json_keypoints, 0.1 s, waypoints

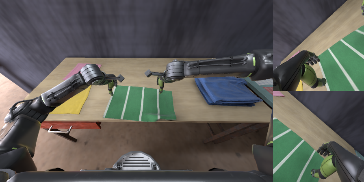R 489 -143 950, -2 -1 -100, 100 -6 -2, 60, tips 15 9 124, 21 84 126, 4 85 125, -12 85 122, -28 87 110. L 479 141 947, 1 0 -100, -100 10 -1, 60, tips 15 -9 124, 21 -84 126, 4 -84 125, -12 -85 121, -27 -87 109. Base. Head 0 49. Camera 101 0 1361, 66 0 -75, 0 -100 0
{"right": {"points": [491.6, -141.4, 1070.1, 449.1, -140.8, 950.9, 529.3, -145.6, 949.4], "thumb": [14.9, 9.3, 124.5], "index": [21.0, 84.4, 125.6], "middle": [3.7, 84.8, 125.1], "ring": [-12.2, 84.9, 121.5], "little": [-27.9, 86.7, 109.6]}, "left": {"points": [478.6, 141.3, 1066.5, 439.3, 145.0, 946.3, 519.1, 137.2, 946.8], "thumb": [14.9, -8.9, 124.4], "index": [20.9, -83.9, 125.6], "middle": [3.9, -84.4, 125.4], "ring": [-12.2, -85.2, 121.3], "little": [-27.1, -87.2, 109.3]}, "base": [0.0, 0.0, 0.000], "head": [0.000, 0.850]}

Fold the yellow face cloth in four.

{"right": {"points": [491.2, -136.7, 1070.5, 450.5, -137.2, 950.6, 531.2, -137.9, 950.4], "thumb": [15.0, 8.9, 124.5], "index": [21.0, 84.7, 125.6], "middle": [3.7, 84.0, 125.1], "ring": [-12.2, 84.7, 121.5]}, "left": {"points": [481.4, 138.0, 1070.0, 443.5, 141.4, 949.3, 523.5, 134.0, 950.7], "thumb": [15.1, -9.5, 125.0], "index": [20.8, -84.0, 125.6], "middle": [3.9, -84.5, 125.4], "ring": [-12.2, -85.4, 121.3], "little": [-27.0, -87.2, 109.3]}, "base": [0.1, 0.0, 0.000], "head": [0.000, 0.845]}
